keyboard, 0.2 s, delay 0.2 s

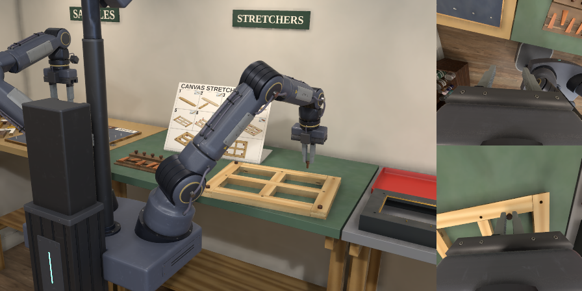R 320 478 1399, 8 99 15, 88 0 -48, 13. L -546 320 1503, 0 100 0, 92 0 -39, 59. Base. Camera 560, 1 30 95, 100 -2 0

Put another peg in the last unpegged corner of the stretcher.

R> d31 f8 s9 x13
